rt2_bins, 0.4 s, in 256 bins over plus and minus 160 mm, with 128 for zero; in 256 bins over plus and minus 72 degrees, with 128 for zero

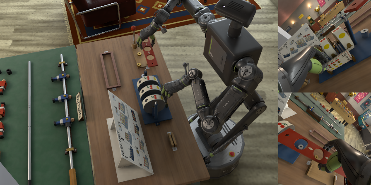R 378 -342 1056, -1 0 -100, 99 -14 -1, 52, tips 15 14 124, 24 81 125, 6 81 125, -10 43 56, -22 42 51. L 387 -12 948, 25 -7 -97, -95 15 -26, 0, tips 14 -40 124, 24 -54 125, 6 -54 125, -10 -43 56, -22 -42 51. Base. Camera 884 1036 2392, -19 -60 -77, -94 35 -4

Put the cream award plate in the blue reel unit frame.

0 128 127 128 128 128 128 156 128 128 128 128 128 128 128 128 128 128 128 128 128 128 128 129 128 119 127 121 128 255 128 128 128 128 128 128 128 128 128 128 128 128 128 128 128 128 128 128
